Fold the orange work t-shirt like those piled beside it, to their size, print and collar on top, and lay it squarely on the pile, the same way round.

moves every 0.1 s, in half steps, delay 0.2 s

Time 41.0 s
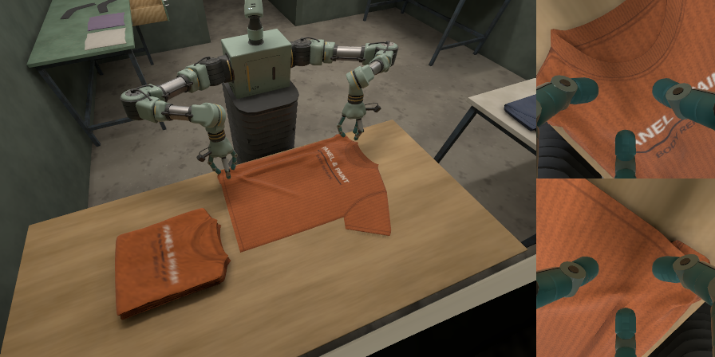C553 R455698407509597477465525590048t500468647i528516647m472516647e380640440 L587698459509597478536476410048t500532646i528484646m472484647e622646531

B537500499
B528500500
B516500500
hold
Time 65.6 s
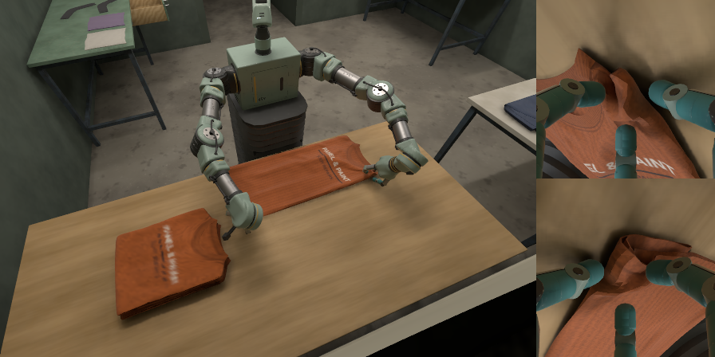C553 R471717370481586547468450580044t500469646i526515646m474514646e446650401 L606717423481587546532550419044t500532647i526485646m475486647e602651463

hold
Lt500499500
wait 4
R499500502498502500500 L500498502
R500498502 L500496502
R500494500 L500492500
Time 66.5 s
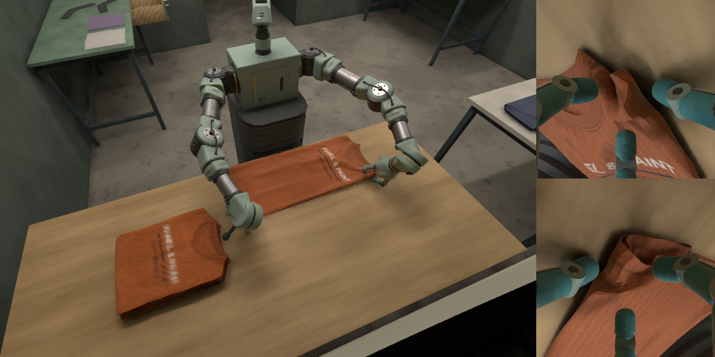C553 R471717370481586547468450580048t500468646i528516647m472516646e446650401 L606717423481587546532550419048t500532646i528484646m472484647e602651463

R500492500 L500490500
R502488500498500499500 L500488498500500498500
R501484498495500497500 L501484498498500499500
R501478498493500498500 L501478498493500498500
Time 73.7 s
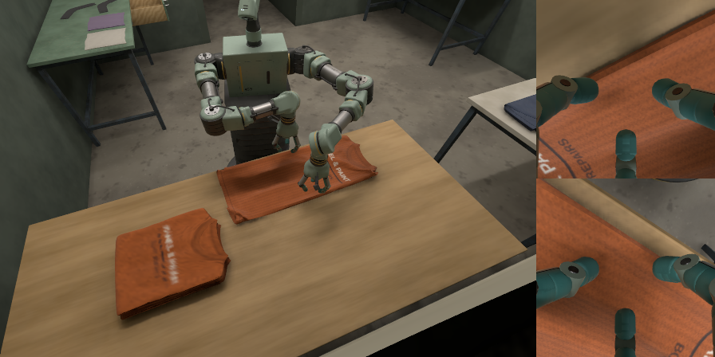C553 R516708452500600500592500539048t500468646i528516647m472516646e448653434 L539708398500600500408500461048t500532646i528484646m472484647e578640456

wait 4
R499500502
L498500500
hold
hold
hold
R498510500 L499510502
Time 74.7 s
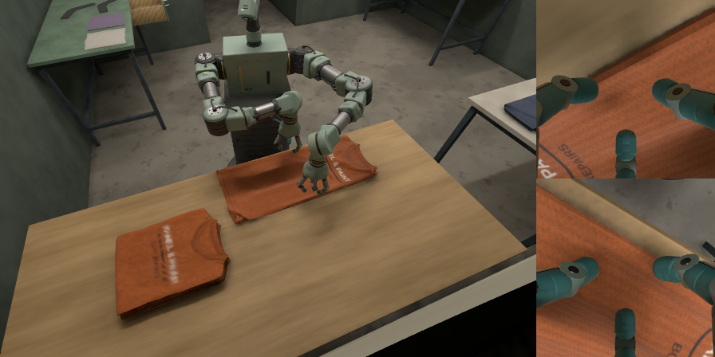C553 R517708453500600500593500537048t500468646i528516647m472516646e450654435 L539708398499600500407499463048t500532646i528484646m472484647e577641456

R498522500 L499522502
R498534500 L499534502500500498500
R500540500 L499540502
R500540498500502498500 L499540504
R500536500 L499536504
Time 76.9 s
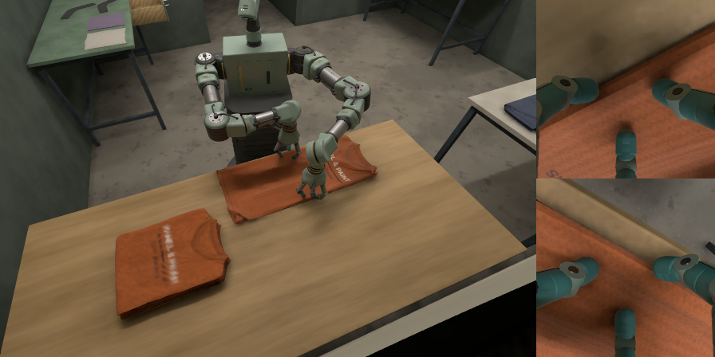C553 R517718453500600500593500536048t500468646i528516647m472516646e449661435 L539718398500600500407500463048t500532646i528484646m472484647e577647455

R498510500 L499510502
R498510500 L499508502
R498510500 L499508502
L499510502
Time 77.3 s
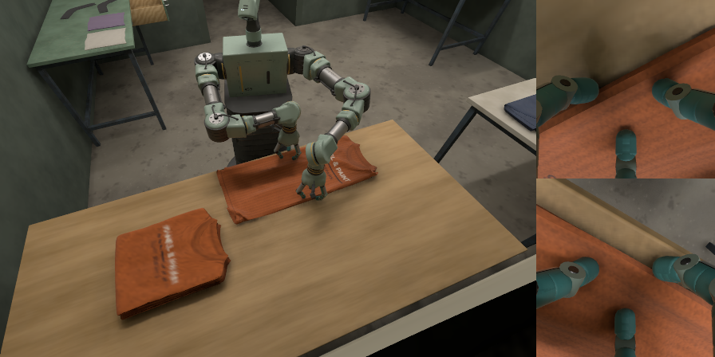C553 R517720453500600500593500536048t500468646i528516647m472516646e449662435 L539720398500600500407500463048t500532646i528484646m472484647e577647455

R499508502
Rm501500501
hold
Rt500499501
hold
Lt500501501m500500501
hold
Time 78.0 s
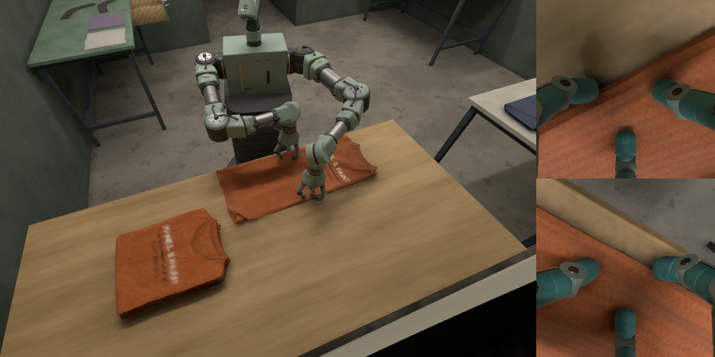C553 R517720453501600499593500536048t500468647i528516647m472516647e449663435 L538720398500600500407500463047t500531647i528484646m473484647e577648455

hold
Rt500505500i496498500m505498500 Lt500495500i496502500m504502500
R500508500
R500506500t500505500i496498500 Lt500495500i496502500m504503500
Rt500505500i496498500m505497500 Lt500495500i496502500m504503500
Rt500505500i496498500 Lt500495500i496502500m504503500
R499508502t500505500i496497500m505497500 Lt500495500i496502500m504503500
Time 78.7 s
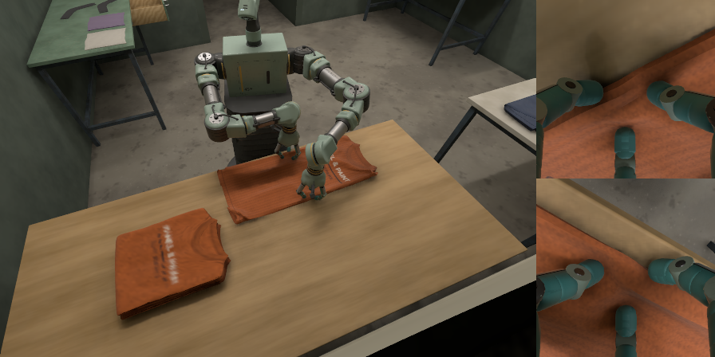C553 R517720452501600499593500536040t500473647i524514647m476515647e449663435 L538720398500600500407500463040t500527647i524486646m475485647e577648455

Rt500505500i496497500m505497500 Lt500495500i496502500m504503500
Rt500505500i496497500m505497500 Lt500495500i496502500m504503500
Rt500505500i495498500m505497500 Lt500495500i496503500m504503500
Rt500505500i495498500m501499500 Lt500494500i496503500m505503500
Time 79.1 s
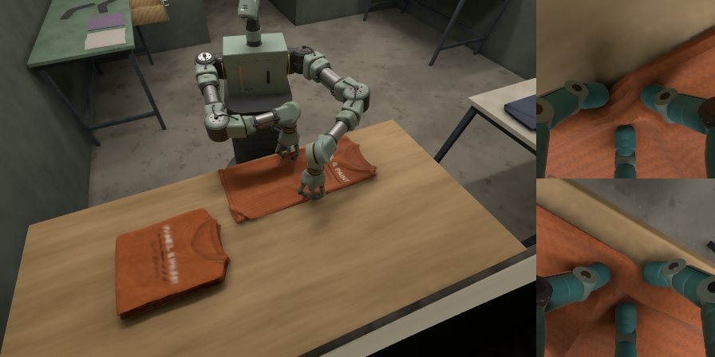C553 R517720452501600499593500536030t500478647i520511647m479513647e449663435 L538720398500600500407500463031t500522647i520488647m478487647e577648455

Rt500506500i495498500 Lt500494500i496503500
Rt500506500i495497500 L500508502t500494500i495502500m505503500
R499506502t500506499i495497499 Lt500494500i495502500m501501500
Ri494497499 Lt500494499i495503500m500501499
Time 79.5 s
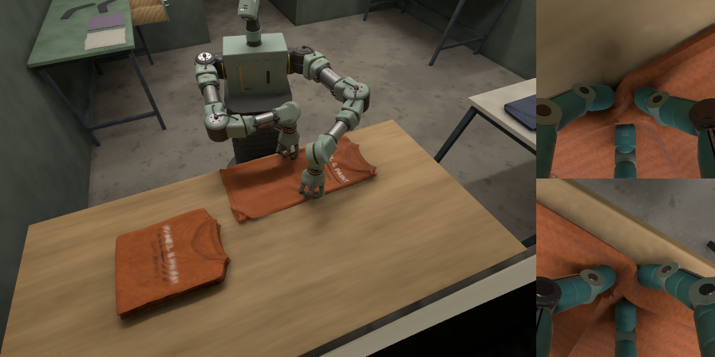C553 R517720452501600499593499536023t500483647i516509647m479512647e449663435 L538720398500600500407500463022t500516647i516491647m481488647e577648455

R499508502t500500499i494496499 L502508501t500493499i495503500
Lt500493499i495503499
Ri494496500 Li495503500
Ri494497499 Lt500500499i495504499m500501500
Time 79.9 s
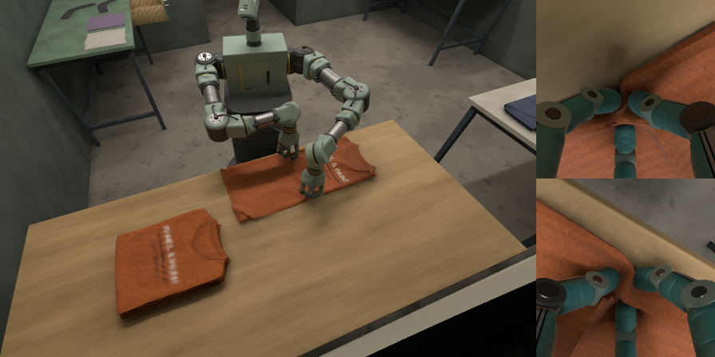C553 R517720452501600499593500536019t500486647i511507647m479512647e449663435 L538720398500600500407500463015t500510647i511493647m480488647e577648455

Ri494496499 Li494504499
Ri493496499 Li493505498
Rt500499500 L500506502t500493497i491506494m507504497
Ri493496498 Lt500481490i478513483m521512488
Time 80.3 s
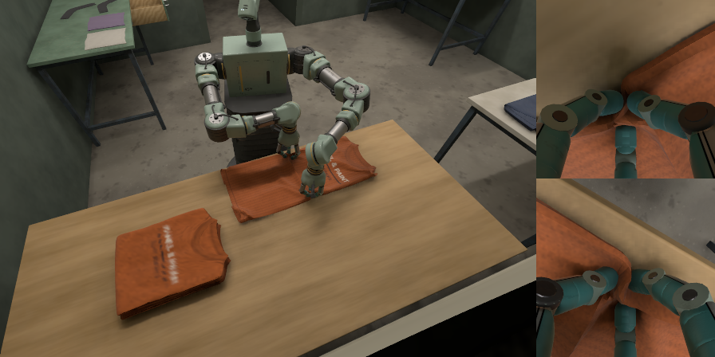C553 R517720452501600499593499536016t500485646i508505648m479512647e449663435 L538720398500600500407500463013t500511647i508494648m480489647e577648455

Rt500506497i490494493m509495496 Lt500472482i468519470m532518478
Rt500518491i478487482m523487487 L500506502t500472480i466522466m531517476
Rt500527484i468481469m534481476 L500506502i467522467m527515479
Rt500527483i468480467m532483476 Lt500473481
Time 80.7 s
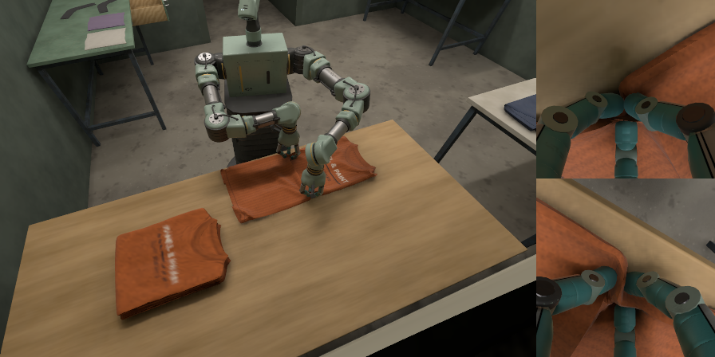C553 R517720452501600499593499536012t500485646i504503647m480510646e449663435 L538720398500600500407500463004t500507646i506494647m488493643e577648455

R499506504m529485478 L500508500
Rt500526483
R499508504m528487479
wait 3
R499508502 Lm526515480
L500508502
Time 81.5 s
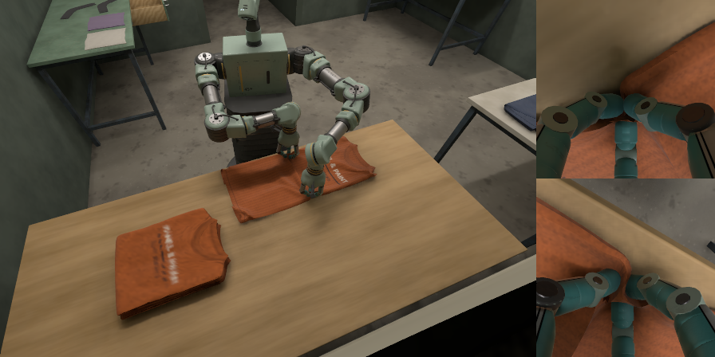C553 R517720452501600499593500536005t500487645i502503646m487505643e449663435 L538720398500600500407500463004t500507645i506494647m488493643e577648455

hold
R500508500 L501506504
L501508504
L499508504
R500508500 L499508504502500500500
L500508506
R501506498
L500508506
R501508498
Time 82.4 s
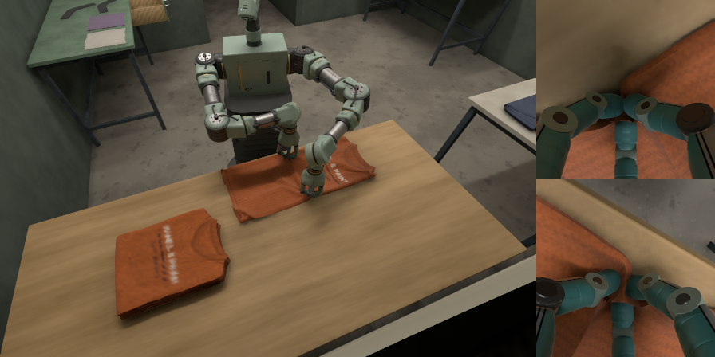C553 R517720452500600500593500536005t500487645i502503646m487505643e449663435 L538720399500600500407500463004t500507645i507494647m488493643e577648455

L500508506
R500508498 L498508507
R500506498
hold
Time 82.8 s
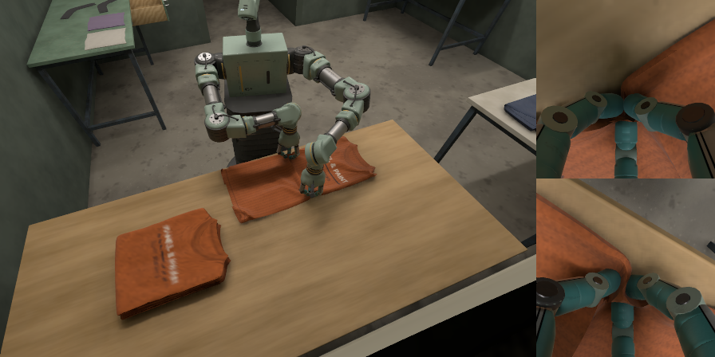C553 R517720451500600500593500536005t500487645i502503646m487505643e449663435 L538720399500600500407500463004t500507645i506494647m488494643e578648455

R500508498
hold
hold
R500506500 L499508504
hold
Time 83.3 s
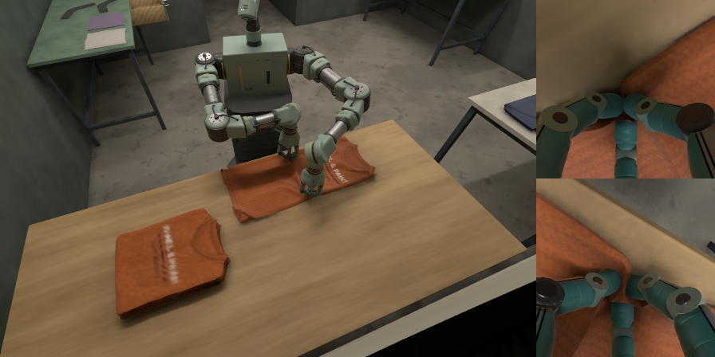C553 R518720451500600500593500536005t500487645i502503646m487505643e449663435 L538720399500600500407500463004t500507645i506494647m488494643e578648455

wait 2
R498498500 L499498504
R498486500500498500500 L500486506
R498472500 L500474506
R499460502 L499460504
R499452504 L499450502
R499448504 L499446502
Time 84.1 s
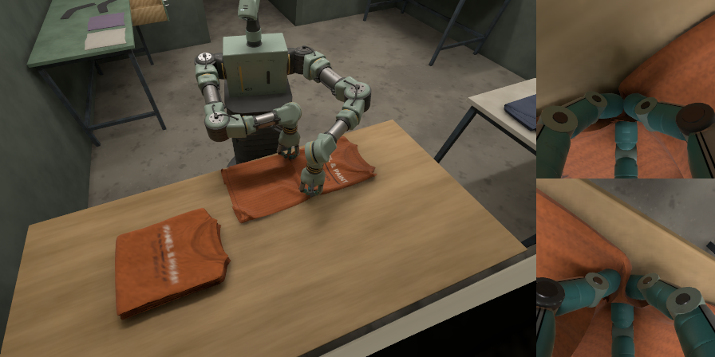C553 R517719451500600500593500537004t500487645i502503646m487504643e449661435 L538719400500600501407500463004t500507645i506494647m488494643e578647455

R499446502 L498444500
R499444502 L498444500
R499444502 L498446500
R499448504500500502500 L498448500
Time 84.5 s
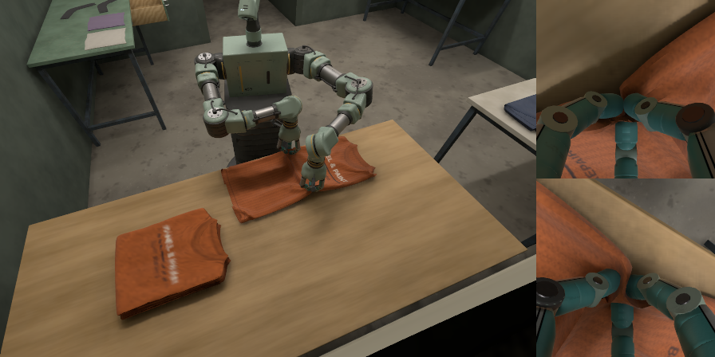C553 R517711451500600500593500537004t500487645i502503646m487504643e449656435 L538711400500600500407500463004t500507645i506494647m488494643e578642456

R499454504 L500454500
R499462504 L500460502
R499474502 L500474502
hold
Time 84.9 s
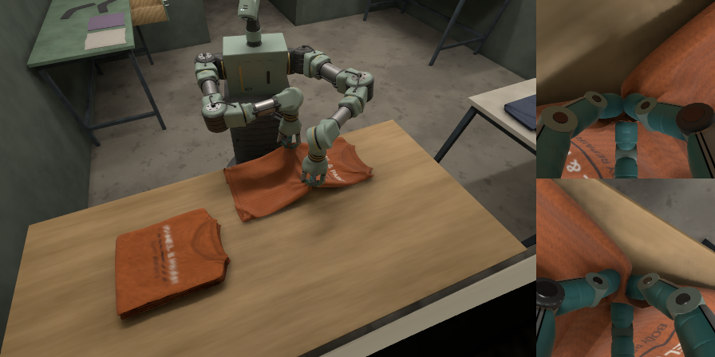C553 R517702451500600500593500537004t500487645i502503646m487504643e450650435 L538703400500600500407500463004t500507645i506494647m488494643e578637457

hold
L498498500
hold
hold
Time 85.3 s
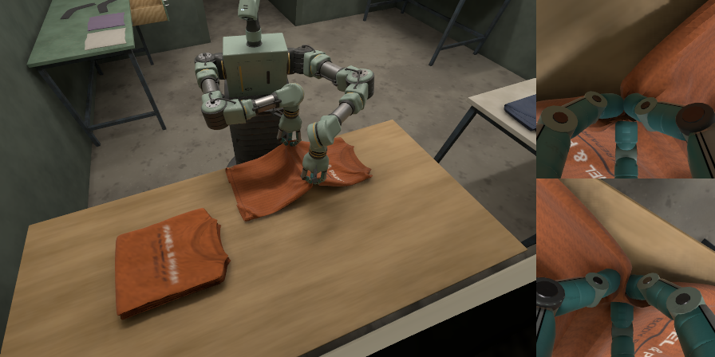C553 R517699451499600500593500537004t500487645i502503646m487504643e450647435 L538699400500600500407500463004t500507645i506494647m488494643e578635457

hold
hold
hold
hold
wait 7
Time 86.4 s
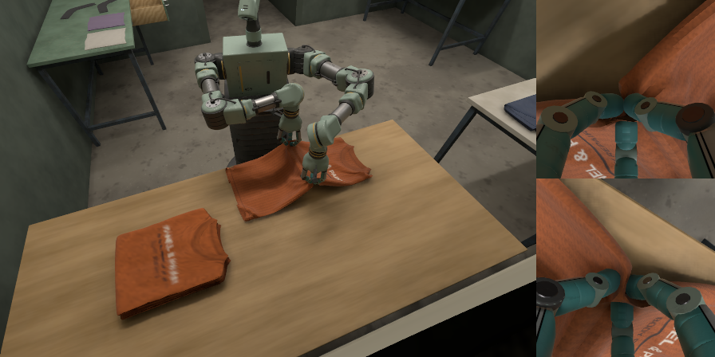C553 R517699451500600500593500537004t500487645i502503646m487504643e450647435 L538699400500600500407500463003t500507645i506494647m488494643e577635457

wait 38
R499490502 L500490502498502500500
R499480502 L500478500498502499500
R499468502 L500466498496500499500
R499460502 L500458498495500497500
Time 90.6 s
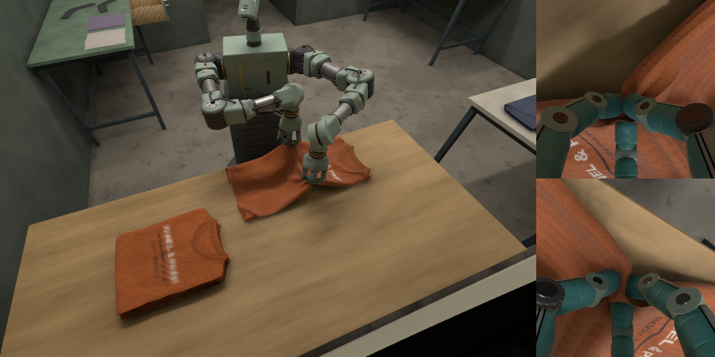C553 R517699451499600500593500537004t500487645i502503646m487504643e450647435 L538699400500600500407500463003t500506645i506494647m488494643e578635457

R499454502500500498500 L500454498493500498500
R499450502 L500448498493500498500
R499446502 L501444498493500498500
R499442502 L501442496493500498500
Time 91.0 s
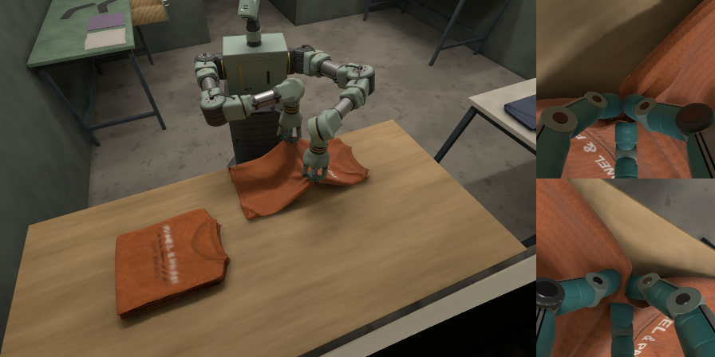C553 R517693451500600500593500537004t500487645i502503646m487504643e450643435 L538693399501600498407500464003t500506645i506494647m488494643e577631458

R497440503 L501438496491500498500
R497438503 L501438496491500496500
R499438502 L501436496491500496500
R499438502 L501438496491500496500
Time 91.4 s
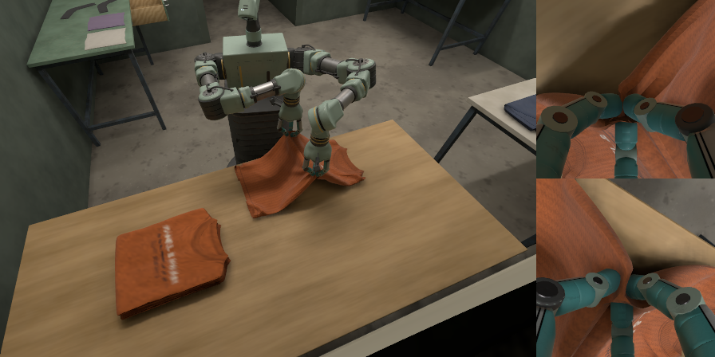C553 R517684451500600500593500537004t500487645i502503646m487504643e450636436 L539684398502600494407500464003t500506645i506494647m488494643e577626459

R500438500 L500438494491500496500
R500440500 L502440493491500496500
R501442498 L503442495491500496500
R500446498 L503444495491500496500
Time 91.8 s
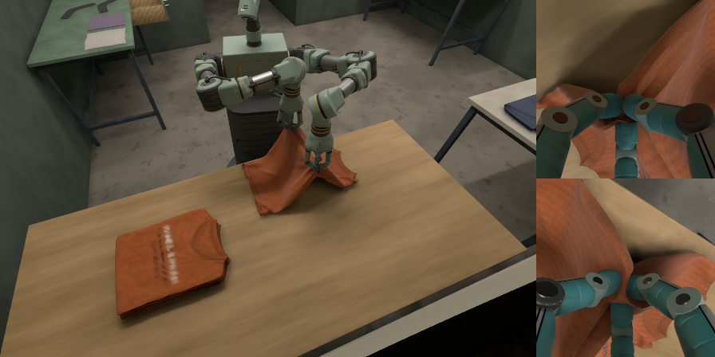C553 R517675451500600500593500537004t500487645i502503646m487504643e450629438 L539674397504599489407500464003t500506645i506494647m488494643e576620461

R500448498 L501448496491500496500
R499452496 L501452496491500496500
R500458498 L499458496493500496500
R500464498 L501464496493500498500
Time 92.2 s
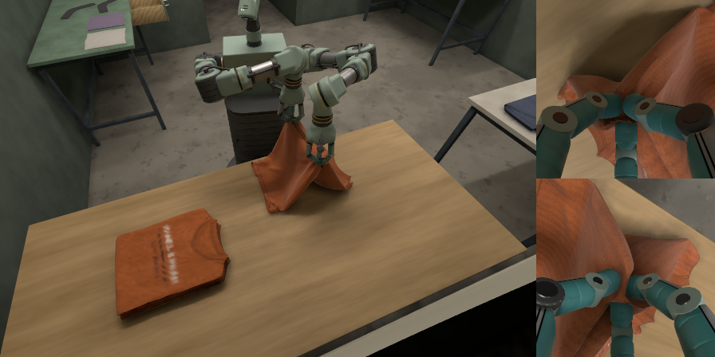C553 R518666450500600500593500537004t500487645i502503646m487504643e450622440 L540666396506599484407500464003t500506645i506494647m488494643e575615463

R500476500 L500476498
L500488500498500499500
hold
hold
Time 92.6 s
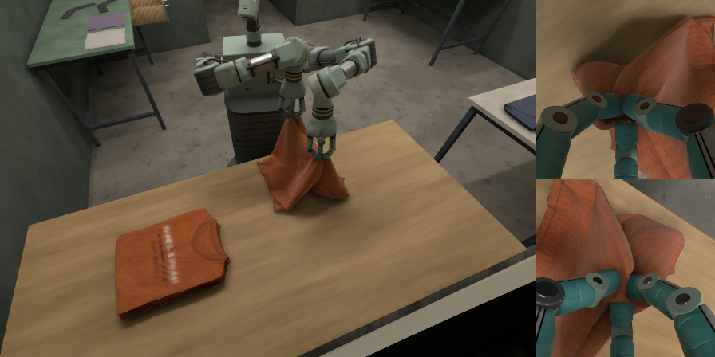C553 R518660450500600500593500537004t500487645i502503646m487504643e450617442 L540660395507598481407500464003t500506645i506494647m488494643e574611464

hold
hold
hold
hold
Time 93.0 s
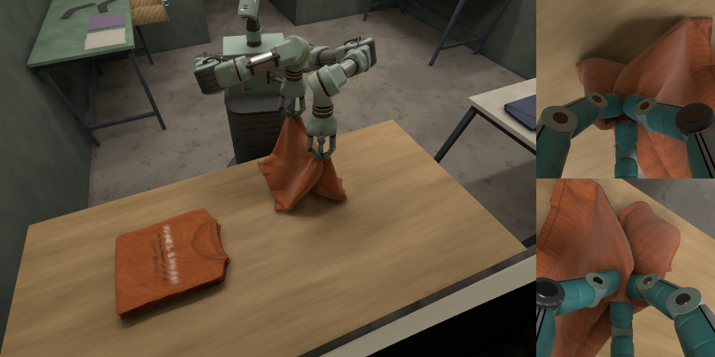C553 R518659449500600500593500537004t500487645i502503646m487504643e450617442 L540659395508598481407500464003t500506645i506494647m488494643e573611464

hold
hold
R499496502e501500498 L500494500e500498498
R499484502e501488498 L500482500e500486498
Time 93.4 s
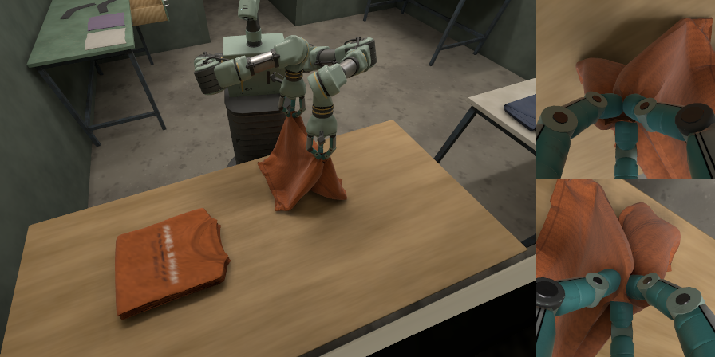C553 R518659449500600500593500537004t500487645i502503646m487504643e450617442 L540659395508598481407500464003t500506645i506494647m488494643e573611464

R499466502e501470498 L500464500e500468498
R497448503e500452500 L499446502e498452499
R497436503e500440502 L499434502e496442499
R497436503e500438502 L499432502e496440499
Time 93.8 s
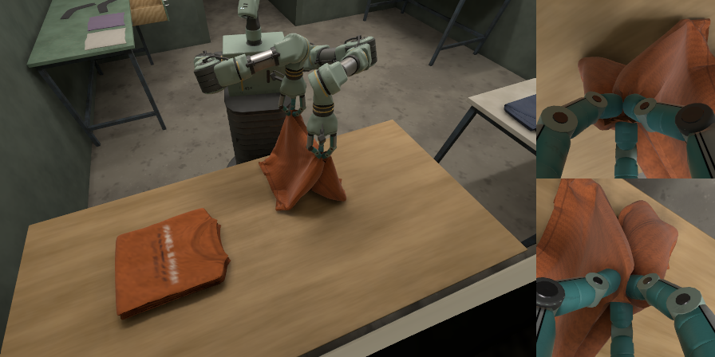C553 R518657449500600500593500537004t500487645i502503646m487504643e451615442 L540657395508598481407500464003t500506645i506494647m488494643e573609464

R499438502e500438502 L499436502e496440499
R499442502e500442500 L499442502e498442499
R499444502e500444500 L499444502e498444499
R499446502e500446500 L499446502e500446498
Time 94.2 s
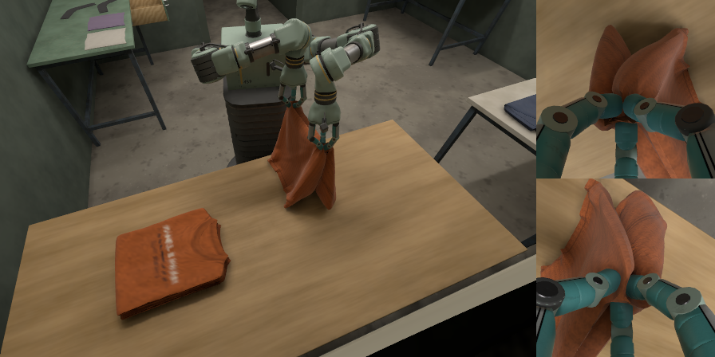C553 R518646449500600500593500537004t500487645i502503646m487504643e451606443 L540646395508598481407500464003t500506645i506494647m488494643e573600464

R499448502e500448498 L499446502e500446498
R499450502e500448498 L498448500e500446498
R499458502e499454494 L498456500e503452495
R497472503 L499472502e503466495
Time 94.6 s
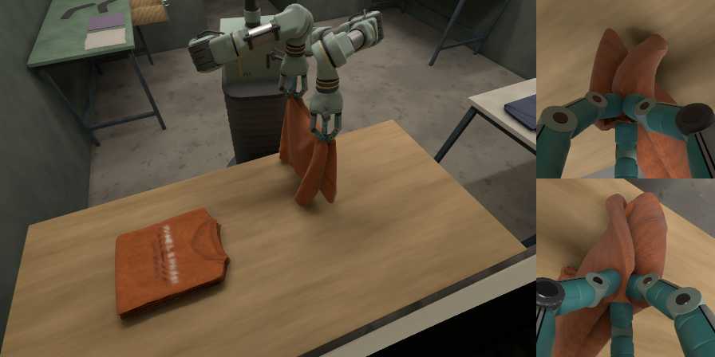C553 R518637449500600500593500537004t500487645i502503646m487504643e451597443 L540637395508598481407500464003t500506645i506494647m488494643e573591464

L499486502
hold
hold
hold
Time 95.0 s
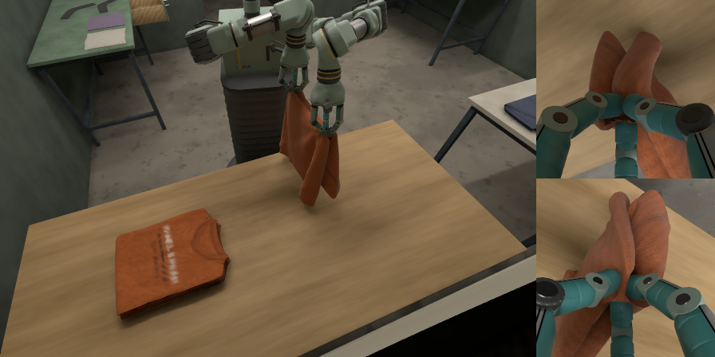C553 R518632449500600500593500537004t500487645i502503646m487504643e450590442 L540632395508598481407500464003t500506645i506494647m488494643e574584464

hold
hold
hold
hold
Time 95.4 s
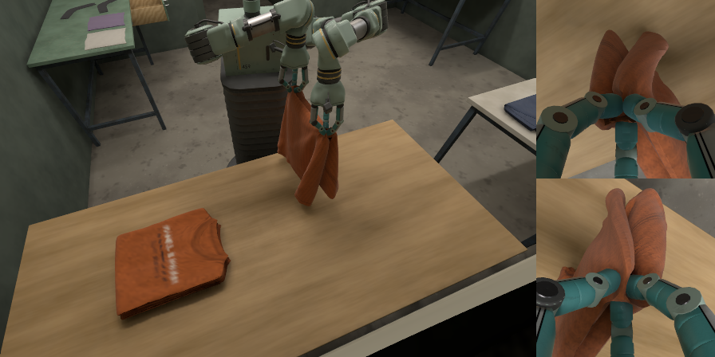C553 R518632449500600500593500537004t500487645i502503646m487504643e450590442 L540632395508598481407500464003t500506645i506494647m488494643e574584464

hold
hold
hold
hold
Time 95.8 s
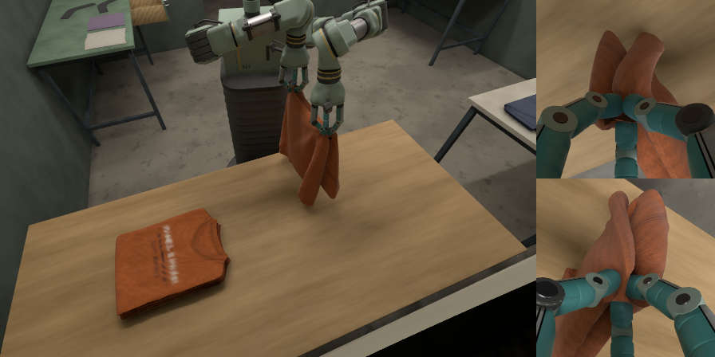C553 R518632449500600500593500537004t500487645i502503646m487504643e450590442 L540632395508598481407500464003t500506645i506494647m488494643e574584464

hold
hold
hold
hold
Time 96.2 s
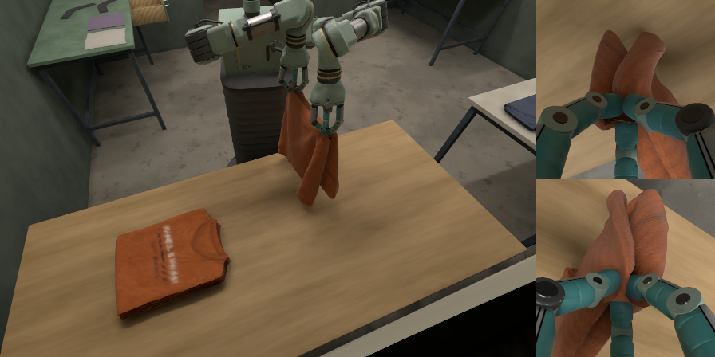C553 R518632449500600500593500537004t500487645i502503646m487504643e450590442 L540632395508598481407500464003t500506645i506494647m488494643e574584464

hold
hold
R499502502
hold
hold
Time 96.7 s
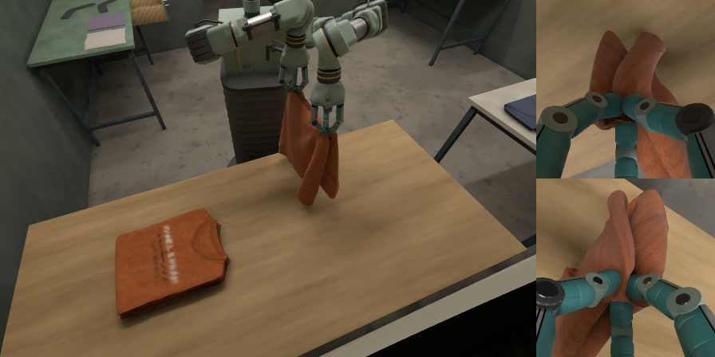C553 R518632449500600500593500537004t500487645i502503646m487504643e450590442 L540632395508598481407500464003t500506645i506494647m488494643e574584464

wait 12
R498502500 L500500498500500498500
R501502496501500496500 L503500495
R503502489502500493500 L505500488502498493500
R507502480505500488500 L510500481504498491500
R510502473506500484500 L512502472505498488500
R515504467508500482500 L513500468505498486500
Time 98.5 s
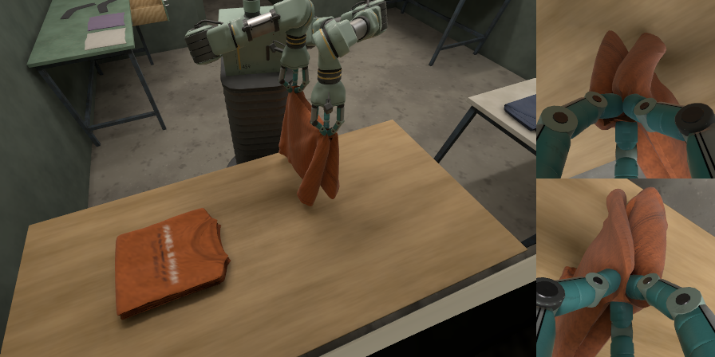C553 R519632449502600500593498537004t500487645i502503646m487504643e450591442 L540632394509598481407501463003t500506645i506494647m488494643e573584464

R515504463509500479500 L515502463504496484500
R519504460509500477500 L517502463506496482500
R518504458509502477500 L521502460505496480500
R520504456508500475500 L520502458505496480500
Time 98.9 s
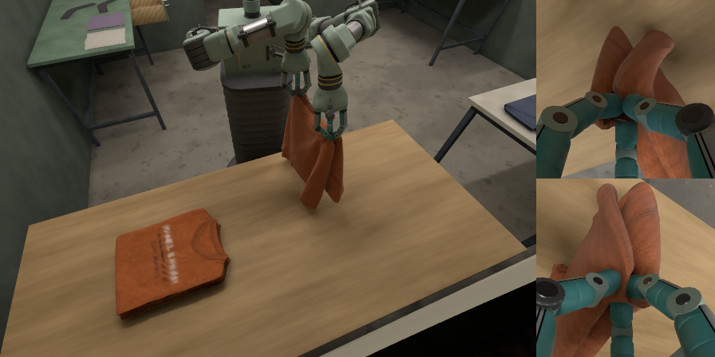C553 R521632444511599504592489537004t500487645i502504646m487504643e448595440 L543632389515598484408508462003t500506645i506494647m488494643e566584460

R518504458508500475500 L519502460506496482500
R517504461509500477500 L517502463506496482500
R516504465507500480500 L516500467504496484500
R513504470506502482500 L514500472503498487500
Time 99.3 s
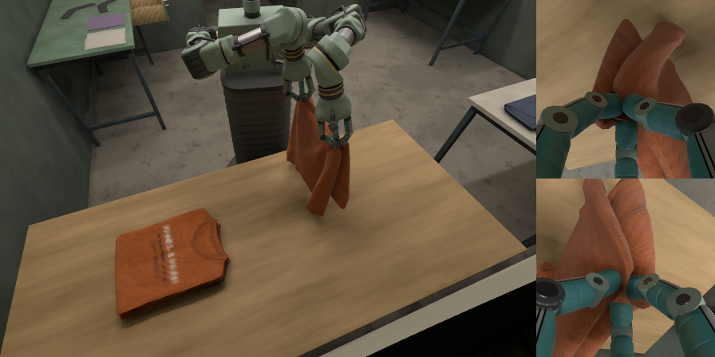C553 R525632437523597509590475536004t500488645i502504646m487503643e446600437 L546632382525596488410519460003t500506645i506494647m488494643e554586455

R511504477505502486500 L509500479501498489500
R507502486504500491500 L505500488e400568471
R504502493502500493500 Le421556481
hold
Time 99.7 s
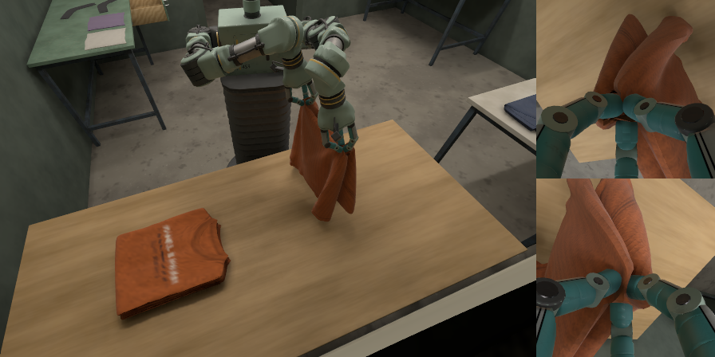C553 R528632432532594513587465534004t500488645i502504646m487503643e445605436 L549632377532594491412526460003t500506645i506494647m488494643e540592450

L500500506500500498500
hold
hold
hold
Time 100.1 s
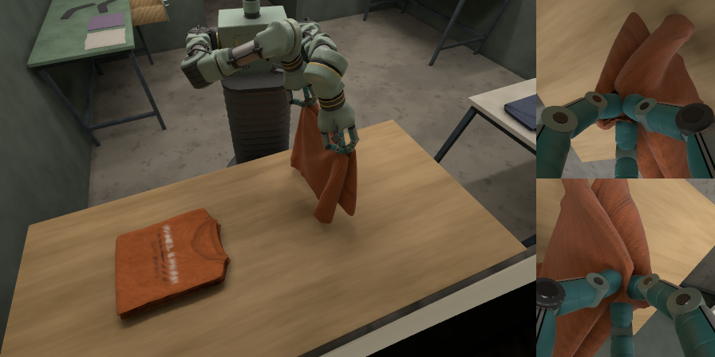C553 R528632430535593514586463534004t500488645i502504646m487503643e445606436 L549632376534594492413528459003t500506645i506494647m488494643e530598448

hold
hold
hold
hold
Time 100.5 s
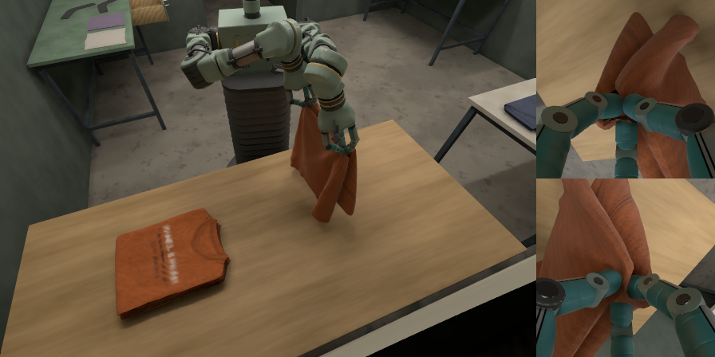C553 R528633430535593514586463534004t500488645i502504646m487503643e445606436 L550632376534594492413528459003t500506645i506494647m488494643e530599448

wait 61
Le515490502
hold
hold
hold
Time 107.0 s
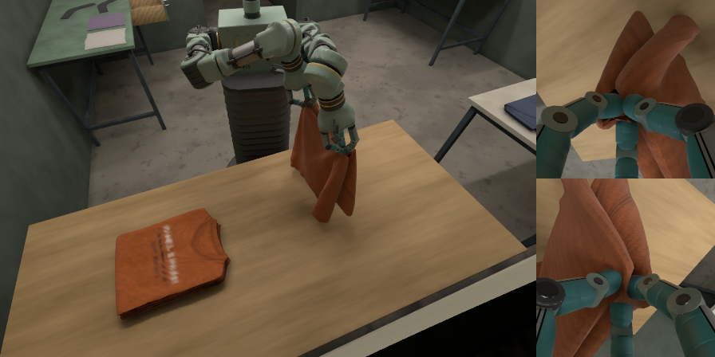C553 R528633430535593514586463534004t500488645i502504646m487503643e445606436 L549632376534594492413528459003t500506645i506494647m488494643e530598448

hold
hold
B501498500
B505491500
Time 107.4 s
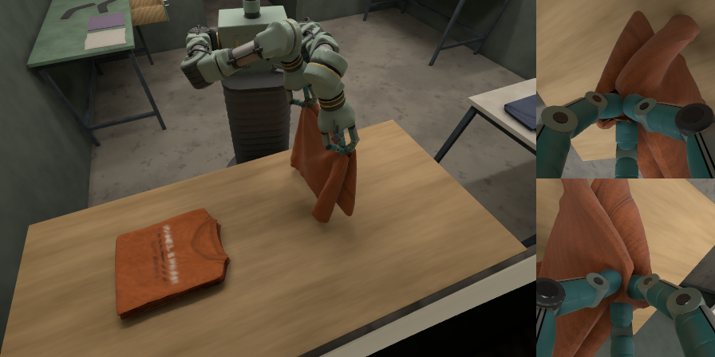C553 R528633430535593514586463534004t500488645i502504646m487503643e445606436 L550632376534594492413528459003t500506645i506494647m488494643e532597448

B511482500
B517471500
B523462499
B527454500
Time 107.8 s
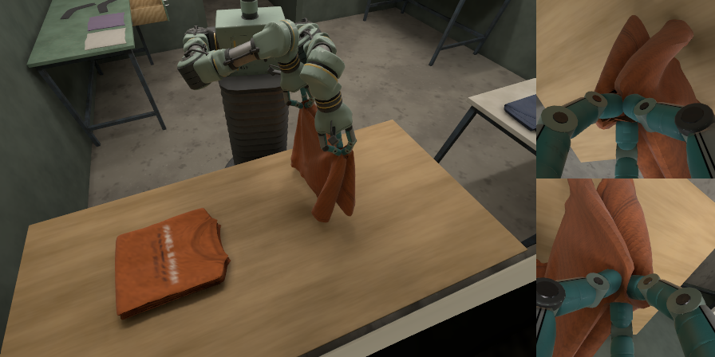C553 R525632428535593513586463534004t500488645i502504646m487503643e442606433 L546632373534594492413528459003t500506645i506494647m488494643e529597446

L494500501 B530449500
B532445500
B533444500
B533444500
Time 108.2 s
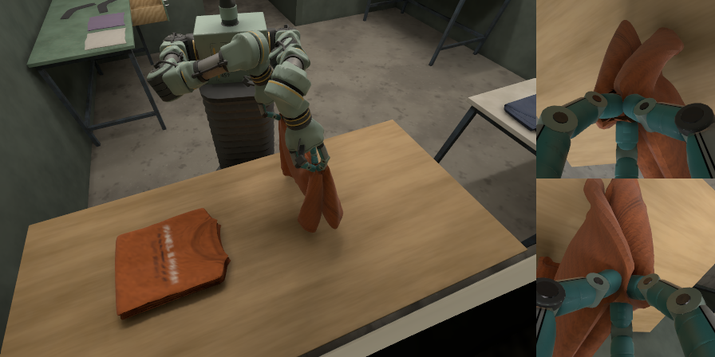C553 R505633413535593514586463534004t500488645i502504646m487503643e424606420 L526632358534594492413528459003t500506645i506494647m488494643e511597433

B532446499
B529450499
B526457500
B521465500
